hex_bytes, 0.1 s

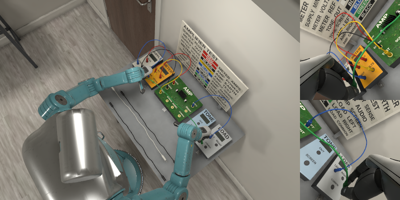R 259 1192 248, 8 95 -29, 87 7 48, 0, tips 15 37 124, 17 58 126, 7 45 63. L -40 1192 604, -24 96 16, -72 -7 -69, 1, tips 15 -36 124, 16 -58 125, 6 -45 63. Base. Camera 1348, 0 93 36, 100 0 0

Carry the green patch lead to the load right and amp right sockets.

79B8407D883C8D0827FFF8007DF8077F882180D8008008008A68207AC7BF8E07CBFFF800800800800800800800800800800800800
